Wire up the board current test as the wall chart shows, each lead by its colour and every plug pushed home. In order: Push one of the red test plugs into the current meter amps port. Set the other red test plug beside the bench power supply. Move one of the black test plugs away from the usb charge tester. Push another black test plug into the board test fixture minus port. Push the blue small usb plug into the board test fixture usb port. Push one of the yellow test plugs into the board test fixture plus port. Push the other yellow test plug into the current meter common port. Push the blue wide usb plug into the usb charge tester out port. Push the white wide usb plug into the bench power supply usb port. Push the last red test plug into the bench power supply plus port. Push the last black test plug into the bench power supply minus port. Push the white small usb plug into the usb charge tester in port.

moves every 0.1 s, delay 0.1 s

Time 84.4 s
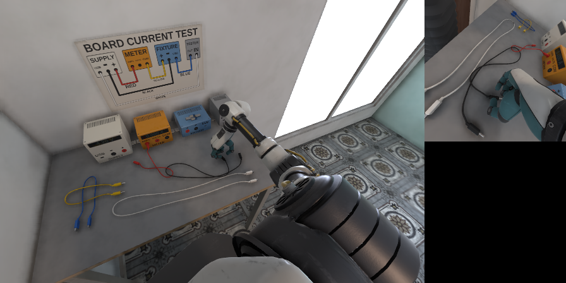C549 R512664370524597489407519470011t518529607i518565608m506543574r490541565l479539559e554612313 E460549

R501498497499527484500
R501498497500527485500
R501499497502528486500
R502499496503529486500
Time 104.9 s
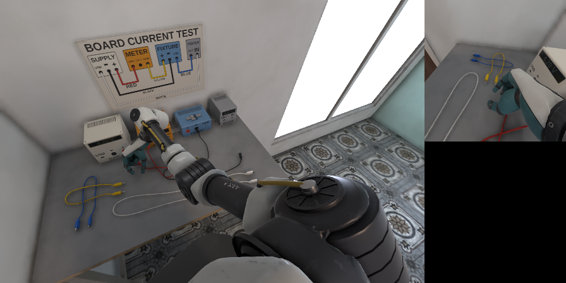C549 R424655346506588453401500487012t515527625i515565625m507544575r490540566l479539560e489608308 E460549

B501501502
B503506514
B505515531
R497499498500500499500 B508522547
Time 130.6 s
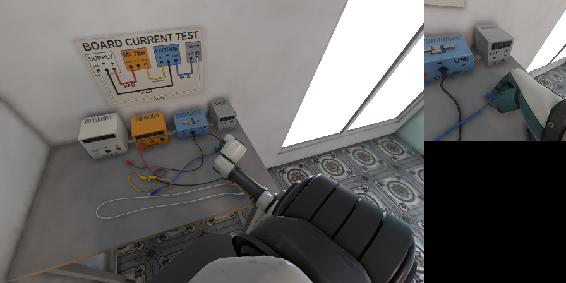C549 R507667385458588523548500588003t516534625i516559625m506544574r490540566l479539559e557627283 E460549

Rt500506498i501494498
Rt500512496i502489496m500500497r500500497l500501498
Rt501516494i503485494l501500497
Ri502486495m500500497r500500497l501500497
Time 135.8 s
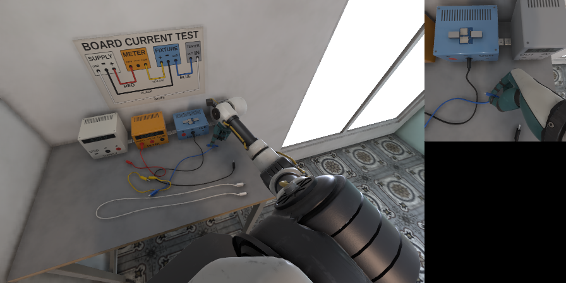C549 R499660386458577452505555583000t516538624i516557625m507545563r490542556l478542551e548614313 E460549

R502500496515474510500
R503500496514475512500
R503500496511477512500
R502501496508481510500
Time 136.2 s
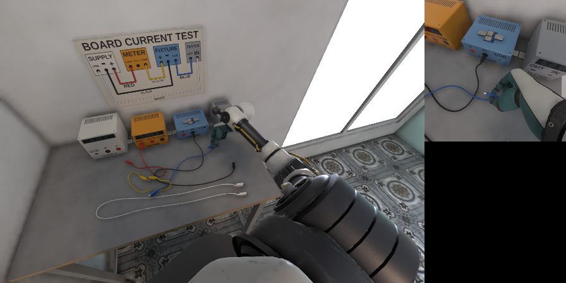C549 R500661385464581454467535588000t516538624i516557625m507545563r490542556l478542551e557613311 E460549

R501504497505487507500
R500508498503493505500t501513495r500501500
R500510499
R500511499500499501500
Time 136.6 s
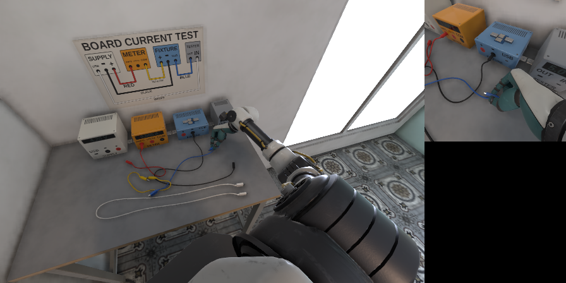C549 R501664384464581454450525583000t516539624i516557625m507545563r490542556l478542551e559611311 E460549

hold
R499501498
hold
Rt500510497i502488496
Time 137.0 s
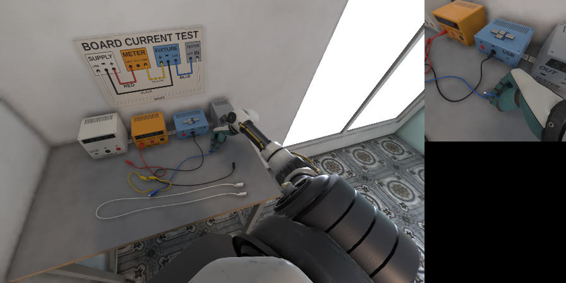C549 R501667384464581453449525582000t517539624i516557625m507545563r490543556l478542551e558612311 E460549

Rt500506498i501492497
R500499499t500504499i501494498l500500501
R500501499m500499501r500500501
hold
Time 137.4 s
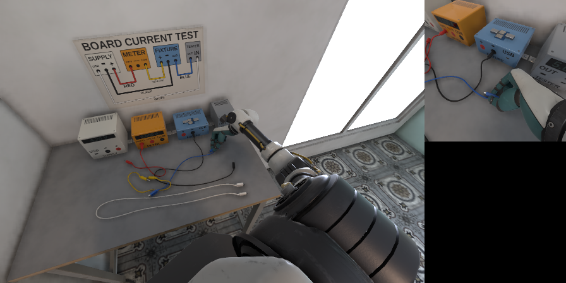C549 R501667384464581453449525582000t517538624i516557625m507545563r490543556l478542551e558612311 E460549

R499502499t499506498m500500502r500500501
hold
Rt499507498m500500501
R500500499i502492498m500500499
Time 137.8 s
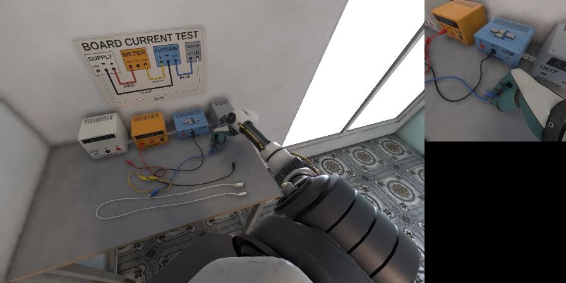C549 R501668384464581453449525582000t517538624i516556625m507545565r490542557l478542552e557612311 E460549

Rt499509497i502490497r500500499
Rt499511496i501489496m500500498l501500499
Rt499513496i501488496r500501499
Ri502487495r500501499
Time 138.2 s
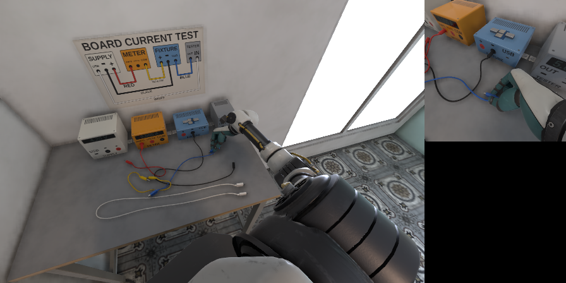C549 R501668384464581453449525582000t517538624i516556625m507545563r490542557l478542551e557612311 E460549

R500497498501498500500t500514495
R501491497501495500500i502486495
R502486496502493499500t500512496i502488496
R503486495502491499500t499507498i501492498
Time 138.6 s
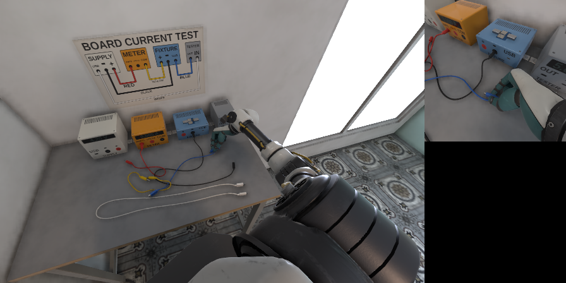C549 R501666384466581453445524580000t517538624i516556626m507545563r490543556l478542551e558612311 E460549

R502491493502490500500t499506498i501493497
R502495493502491501500m500500501r500499501l500500501
R502498492502491501500m500500502
R502500491501491501500i501493498
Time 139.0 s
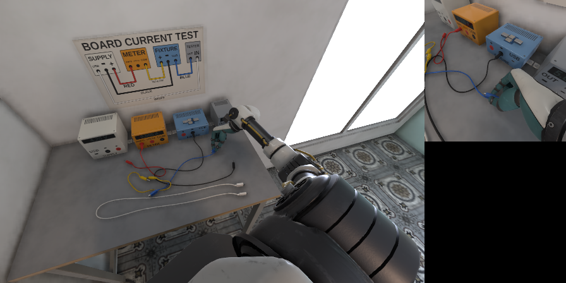C549 R503663382472583452436521573000t516538624i516556625m507545563r490543557l478542551e560610312 E460549

R502501491501490501500
R501501492501490500500
R500500492500490500500
R500499492500491500500
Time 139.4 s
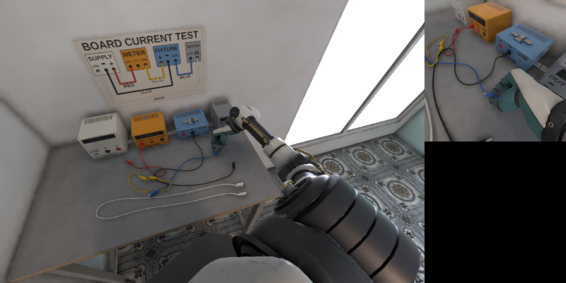C549 R504664378479584449426520564000t516538624i516557626m507545565r490542557l478542552e559610313 E460549

R501498493500491500500
R501497493500490500500
R500497493500490500500
R500499493500491500500
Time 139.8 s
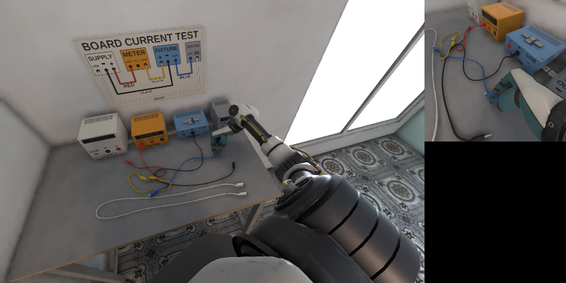C549 R504664376486583447418520553000t516538624i516557626m507545565r490542557l478542552e557610314 E460549

R500503494500492500500
R500508494500492500500
R500509494500494500500
R500505496
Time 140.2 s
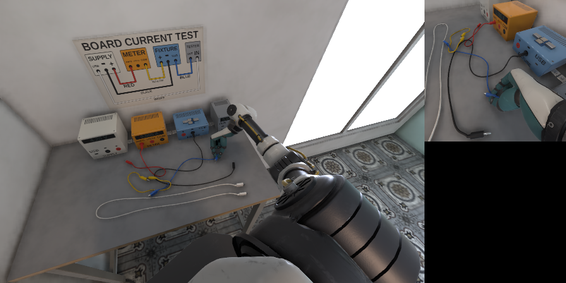C549 R505667373492583445412520543000t516538624i516557626m507545565r490542557l478542552e554610315 E460549

hold
Rt500508498i501491497
Rt500509497i502490496m500500499
Rt500511497i502489496r500501499
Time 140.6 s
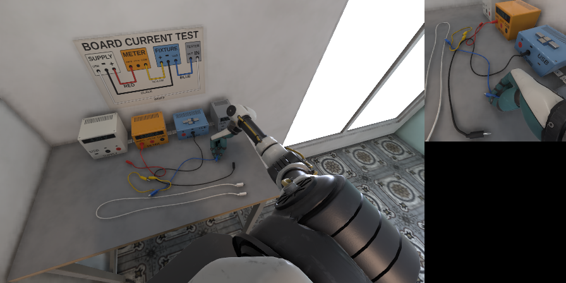C549 R505667373492583445411519542000t516538624i516556626m507545565r490542557l478542552e553611315 E460549

Rt500512496i502487496m500500498l500500499
Rt500514495i502486495
Rt500511496i502488496m499500500r499500500l501500500
R501499498t500504498i501496498m500499505r500499502l500499501
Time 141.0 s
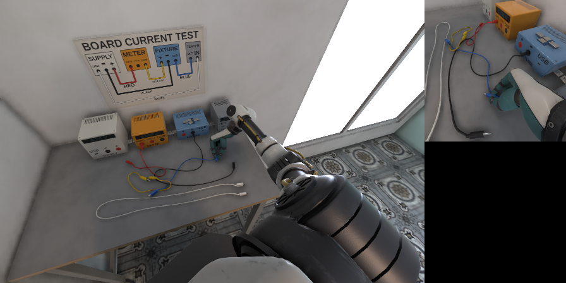C549 R505667373492583445411519542000t516538624i516556626m507545563r490543556l478542551e553611315 E460549

Rt500497500i500503500m500499510r500499505l500499505
R500499498t499495500i499505500r500498508l501498505
R500499498503498503500t499495500i499505500l501499504
R500498498507496508500i499505500m499500502r500499504l500500502
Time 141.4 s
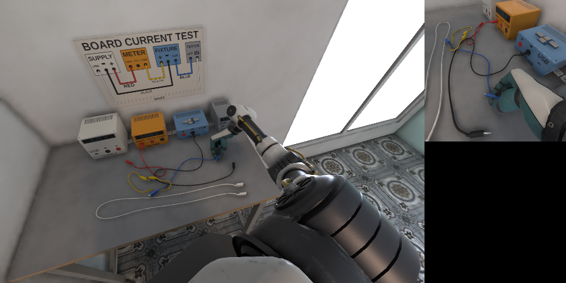C549 R505667373492583445411519542002t515534624i516558625m507543572r490541563l478540556e553611315 E460549

R501499499509496511500t500499500i499506500m500500502r500500502l500500502
R501499498508497511500m500500501
R501499498506498508500i499502500r500500501
Ri500500501l500500501
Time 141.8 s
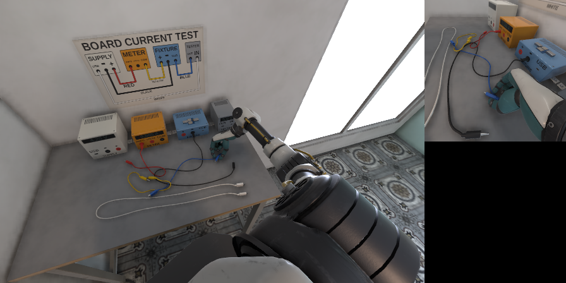C549 R505668373483587454408502538006t515532624i515563625m507544574r490541566l478540558e558610313 E460549

R499499499i500498500
Ri500498500
hold
hold
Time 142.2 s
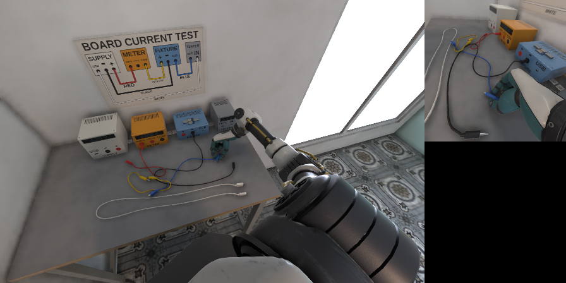C549 R505668373482588456407500538006t515532624i515561625m507544574r490540566l478540559e560609313 E460549

Rt499505500i500496500l501499501
hold
Ri501496500
Rt500505500i501495500
Rt500505500i501495500
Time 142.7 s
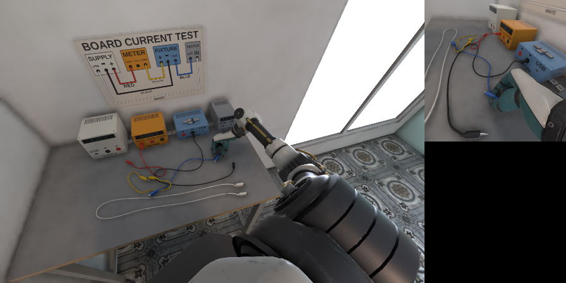C549 R505668373482588456407500538000t515536625i516558626m507544574r490540566l479539560e560609313 E460549

Rt499500500i500494500
Rt500506498i501493498
Rt500515495i502486495m500500497r500500497l500500498
Rt501522493i503481492l501500497
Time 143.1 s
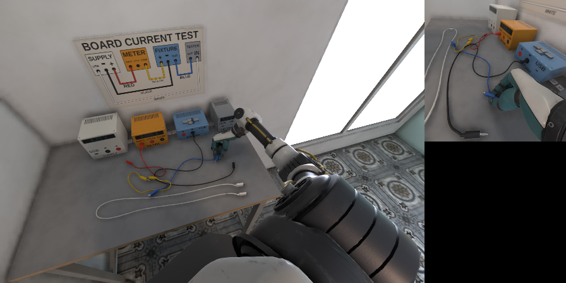C549 R505668373482588456407500538000t515536625i516555627m506544574r490540566l479539560e560609313 E460549

Rt501521493i503481492m500500497r500500497
Rm500500497r500500497l501501497
Rm500500497r500500497
Rm500500497r500500497l500500498
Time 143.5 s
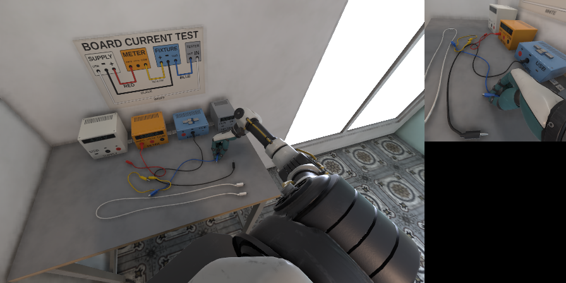C549 R505668373482588456407500538000t515539625i522555626m507544570r490540563l479539557e560609313 E460549

R500498499m500500497r500500497l500500498
hold
Rm500500497r500501497l500501498
hold
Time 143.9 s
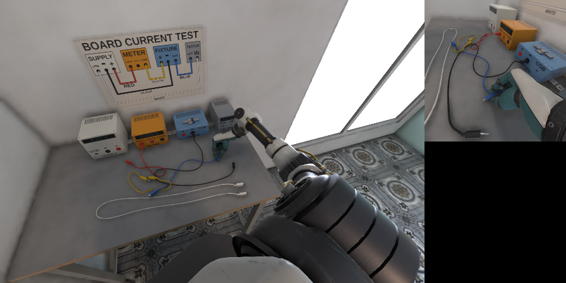C549 R505667373482588456407500538000t511542624i524553626m507544567r490540559l479540554e560609313 E460549

hold
R501489501502498499500t507515494i495484493m500501498r500501499l500501499
R504480503504495498500
R508479508506493498500t509511497i496487495r499501499l500501499
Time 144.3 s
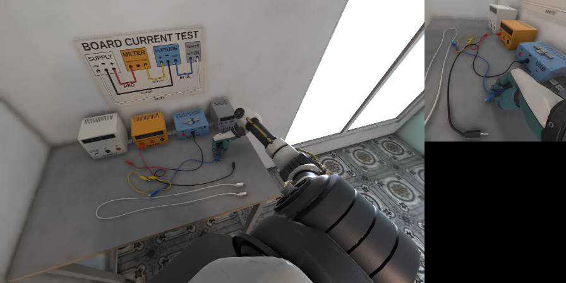C549 R505667373483588456407500537000t509542623i523553626m507544564r490541557l479541552e561609313 E460549

R511486511507493498500t510507498i500490496r499501499l500501499
R515492515507492498500t509506499i501492497
R516496516506492498500t506508498m500500501r500500501l500500501
R516499517506492499500t504509497m500500502
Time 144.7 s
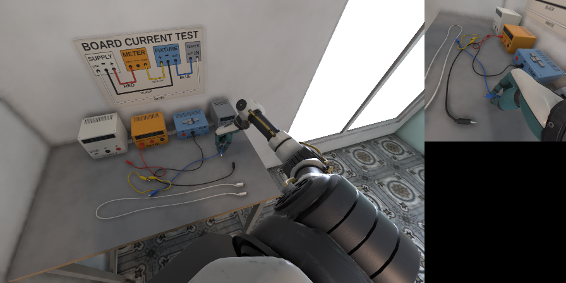C549 R510661378490592463404500527000t512538625i517555626m507545563r490542556l478542551e561605316 E460549

R516500516506492499500
R516500515506491499500
R515498513506491499500
R514497512506491499500
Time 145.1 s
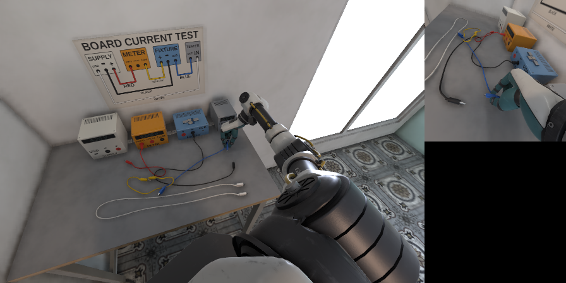C549 R517661385495595470401500516000t512537624i517555626m507545565r490542557l478542552e556603321 E460549

R514497511505491499500t503509498m500500501r500500501l501499501
R512497509504492499500
R509497507504494499500
hold
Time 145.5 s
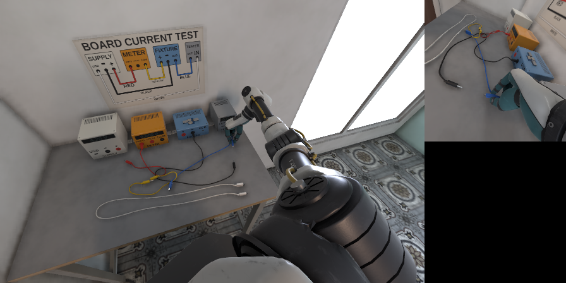C549 R523661391499597476400500503000t512537625i517555626m507545566r490542558l478541553e549598327 E460549

R502498499
hold
hold
hold
hold
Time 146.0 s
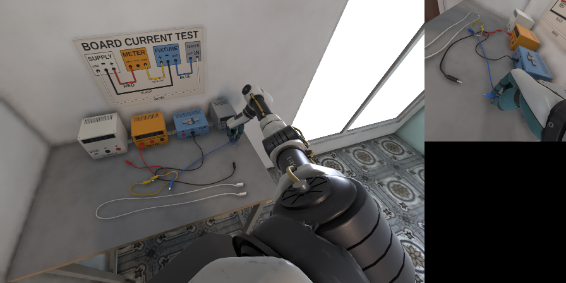C549 R525661392500598478400500501000t512538625i517555626m507545566r490542558l478541553e548597328 E460549

hold
R500497497
R500496497
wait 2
R499498497
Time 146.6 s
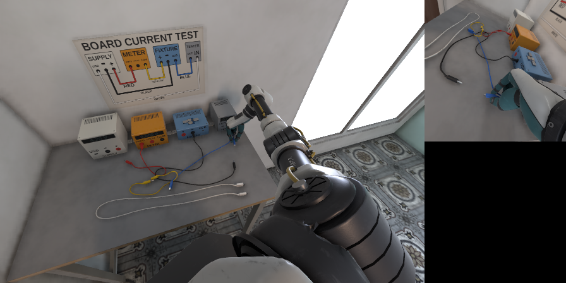C549 R525661392500598478400500501000t512538625i517555626m507545566r490542558l478541553e549598328 E460549

hold
hold
R500486499500502499500
R500476501501506497500
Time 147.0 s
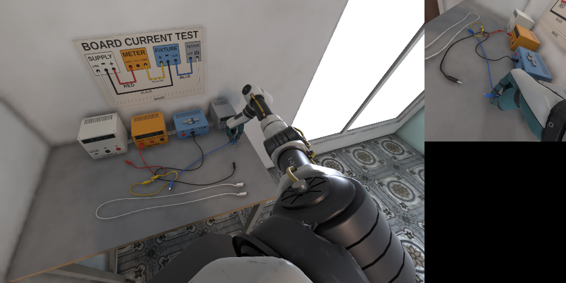C549 R525661392500598478400500501000t512538625i517555626m507545566r490542558l478541553e549598328 E460549

R499479503502515493500
R499491505502523490500
R499497505501527488500
R500498505500528487500
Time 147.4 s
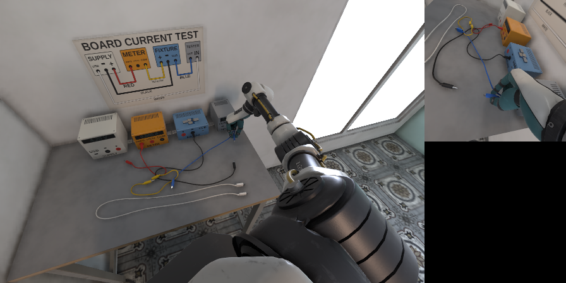C549 R525655394505598479402509520000t512538625i517555626m507545566r490542558l478541553e558599323 E460549

R501499503498529487500
R502500501497529488500
R502499499496529488500
R502499497494529488500
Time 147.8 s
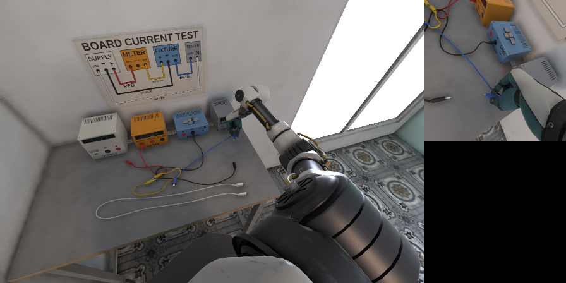C549 R526655395513595473421526556000t512538625i517555626m507545566r490542558l478541553e560603319 E460549

R502499495492529489500
R502499493491529489500
R501499491490528490500
R500500489489528492500
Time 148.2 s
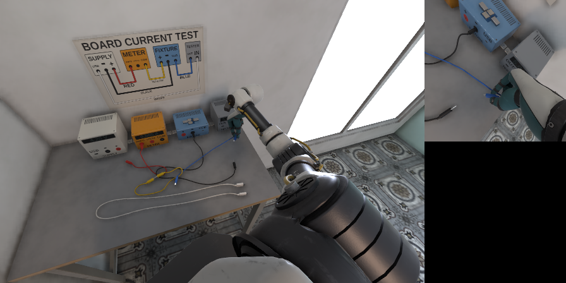C549 R527655394513590458455543578000t512538625i517555626m507545566r490542558l478541553e555606319 E460549

R498500489489528494500
R496500487488528495500
R493499487487528496500
R493499486487528497500
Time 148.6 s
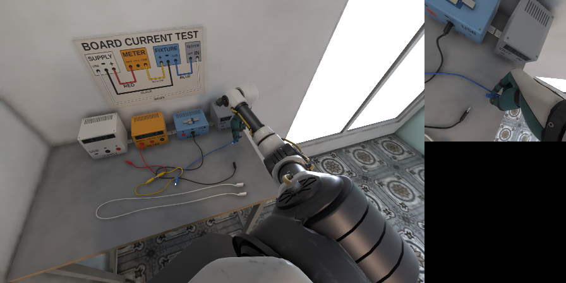C549 R526655389500580441492559580000t512538625i517555626m507545566r490542558l478541553e549607320 E460549

R490500487487529499500
R489501487487529501500
R486500488487528503500
R485499489487528504500
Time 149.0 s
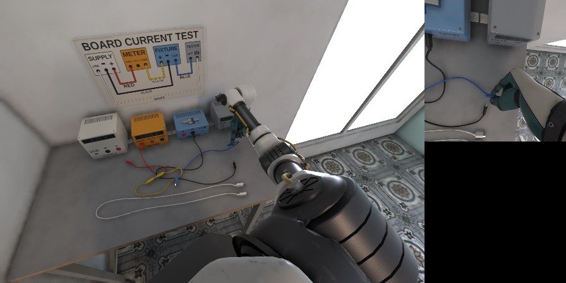C549 R521656384475568432523573564000t512538625i517555626m507545566r490542558l478541553e547607321 E460549

R484500491488529506500
R483500492489529507500
R482500494490529508500
R481500497490528509500t504511497i501490497m500500499
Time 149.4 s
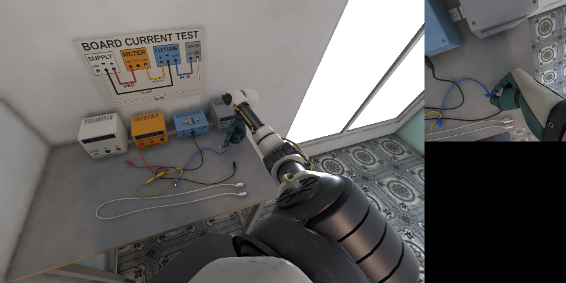C549 R513656380443553438538585538000t512538625i517555626m507545566r490542558l478541553e550607320 E460549

R481500500492528511500t504512496i501488496m500500498r500501499l500501499
R481500502493529511500t504513496i502487495r500501498l500501498
R482501504494529512500t504514496i502486495m500500498
R483501506496529513500t505516495i503485494
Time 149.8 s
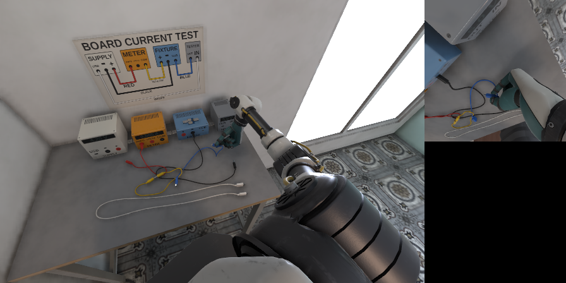C549 R504656381416537461535593512000t512538625i516555626m507545564r490543558l478541552e558607317 E460549

R484501508498529513500t504516495r500500499
R486501510499528513500
R488503513501527513500
R490506514502523511500
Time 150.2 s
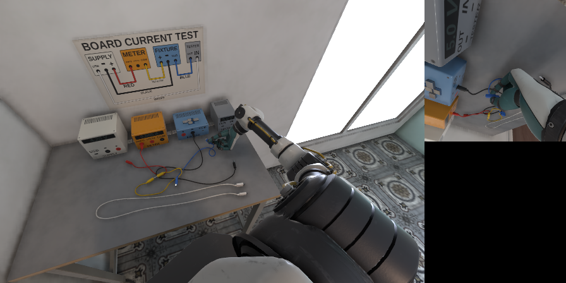C549 R497657387402519497519598496000t511538625i518554626m507545563r490543556l478542551e566608311 E460549

R492510514501515506500
R494513513501507502500t506513496i500488496
R496509508t506512496i500489496
Rt506508498i500493498
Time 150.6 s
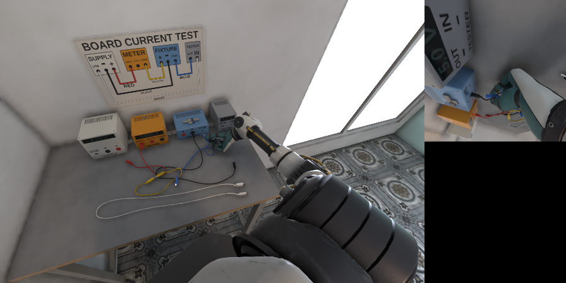C549 R494660394402509520508600494000t511538625i518555626m507545563r490543556l478542551e563611308 E460549

R500499499500500500500t505508498m500500501r500500501l501500501
Ri501492497m500500502
Rt503508498i501491497r500500502l501499502
R499498499
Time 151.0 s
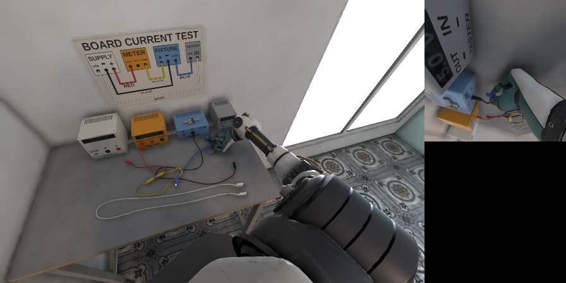C549 R494662394402508520507600494000t513537625i517556626m507545564r490543557l479542552e562612308 E460549

hold
hold
hold
hold
R499499500t502509497m500499501r500499500
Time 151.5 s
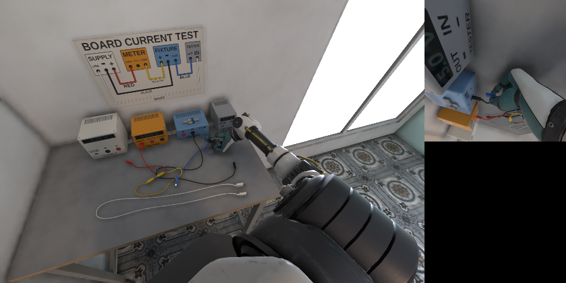C549 R494662394402509520508600495000t513537625i516556626m507545565r490543558l479541553e562612308 E460549

hold
hold
hold
R500499500500505502500
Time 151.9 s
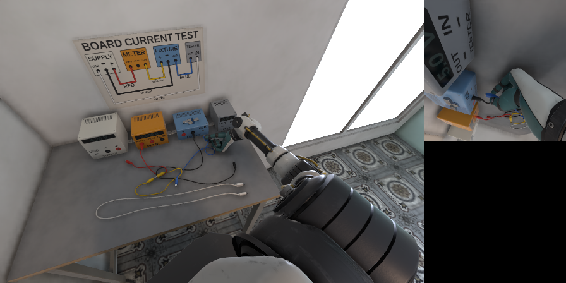C549 R493662394402509520508600495000t513537625i516556626m507544566r490542559l479541553e562612309 E460549

R499499501500510504500t502509498i502490497
R499500502500512505500i501490497
R498499502500512504500
R498500504500508503500t502510497i501491497m500501499
